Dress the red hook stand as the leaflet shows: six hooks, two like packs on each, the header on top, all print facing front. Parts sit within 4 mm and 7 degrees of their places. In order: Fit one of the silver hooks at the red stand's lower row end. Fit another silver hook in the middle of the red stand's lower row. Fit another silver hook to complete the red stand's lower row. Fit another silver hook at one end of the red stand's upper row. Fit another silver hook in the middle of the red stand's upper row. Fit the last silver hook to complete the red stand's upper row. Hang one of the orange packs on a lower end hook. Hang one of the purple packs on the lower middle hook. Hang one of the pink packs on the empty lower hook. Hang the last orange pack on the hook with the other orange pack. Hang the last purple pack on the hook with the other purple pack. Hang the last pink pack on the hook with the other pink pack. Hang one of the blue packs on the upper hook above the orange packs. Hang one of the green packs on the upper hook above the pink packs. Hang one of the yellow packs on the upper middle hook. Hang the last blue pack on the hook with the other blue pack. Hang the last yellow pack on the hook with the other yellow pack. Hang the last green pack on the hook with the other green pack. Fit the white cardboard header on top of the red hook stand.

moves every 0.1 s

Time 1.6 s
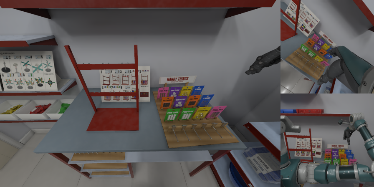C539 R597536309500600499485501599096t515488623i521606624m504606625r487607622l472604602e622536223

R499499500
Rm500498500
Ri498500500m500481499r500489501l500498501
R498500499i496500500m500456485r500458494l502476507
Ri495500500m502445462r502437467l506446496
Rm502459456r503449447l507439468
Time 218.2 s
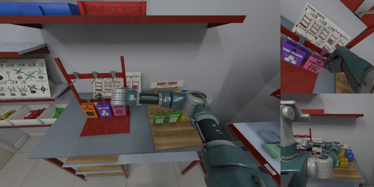C539 R471611362491598517498482598000t515541625i516554626m507545564r490542557l478541552e560571320

R499499499t499500500i500499500
R499498499t500499500i500501500
R499497499t500498500i500502500
R499495499t501498500i500502500
R499493498t500497500i499503500
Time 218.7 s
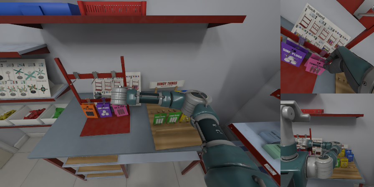C539 R471610362491598517498482598000t515538625i516556626m507545564r490542557l478541552e560571320

R499490498m500500502r500499502l500499501
R499488497i500501499r500499504l500498503
R500488491m500497505
R503490483m500499504l501498503
R516492478r500500502l501499503e517496496
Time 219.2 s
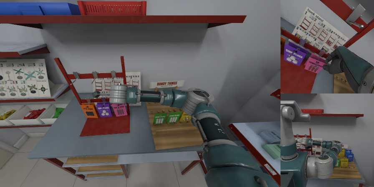C539 R473605357491598518498482598000t515536625i516557625m507543570r490541561l479539556e561569320

R531494480m500500502r500500502e531496492
R544497494m500500502r500500502e543496487
R551500510500500499500r500500502l500500502e547497483
R552500521m499500502r500500502e548498479
R551501523500500499500m499500502e544499477
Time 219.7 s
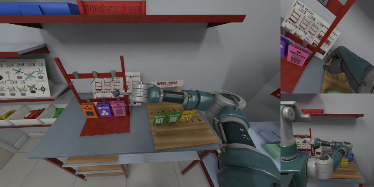C539 R497604360492598518497482598000t515536625i516557625m506543572r490541565l479538559e582567313

R551501524m500500502r500499501l500501501e542497475
R552502524501500499500r500499501
R552501524501501499500
R551502524501501498500
R551501524
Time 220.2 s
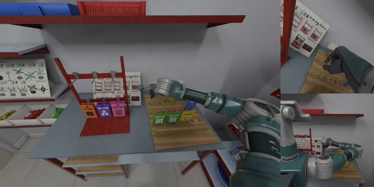C539 R524605374494598519498481598000t515536625i516557625m507543574r490540566l478539560e600566300

R551501524502500498500e524496477
R552501524
R551501524
R551501524501501499500
R551501524502501498500
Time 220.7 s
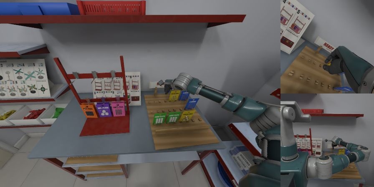C539 R551606387496598520498480598000t515536625i516557625m507543574r490540566l478539560e609565290

R551501524502500498500e507498491
R552502524e505496494
R552501524501500499500
R552501524502501499500
R551501524
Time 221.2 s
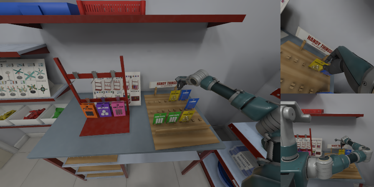C539 R579607401498598522497478598000t515536625i516557625m507543574r490540566l478539560e611564288

R551503523501501499500
R551503523
R550506523501500499500
R546511522
R539517518
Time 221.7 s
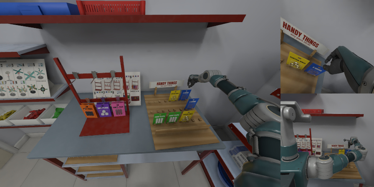C539 R605611414498597522498478597000t515536625i516557625m507543574r490540566l478539560e605567295

R523519510
R508518502
R499510498
hold
hold
